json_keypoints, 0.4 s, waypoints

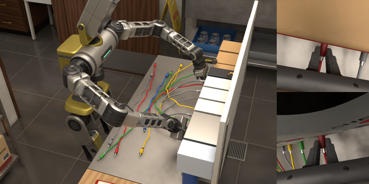R 551 -55 57, 42 54 -72, 0 -80 -60, 14. L 545 345 74, 35 0 -94, 1 -100 1, 14. Base. Camera 812 -1283 1297, -31 72 -62, 93 36 -4
{"right": {"points": [500.0, -120.1, 143.8, 550.8, -41.2, 67.0, 550.9, -68.5, 46.6]}, "left": {"points": [502.8, 345.9, 185.8, 545.3, 328.3, 73.7, 545.1, 362.4, 73.4]}, "base": [0.0, 0.0, 0.000]}

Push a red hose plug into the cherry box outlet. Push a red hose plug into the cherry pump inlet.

{"right": {"points": [518.4, -132.8, 134.6, 573.5, -50.1, 66.6, 573.7, -64.3, 52.4]}, "left": {"points": [515.7, 362.2, 185.8, 564.7, 336.4, 78.9, 564.5, 356.2, 75.9]}, "base": [0.4, 0.0, -0.001]}
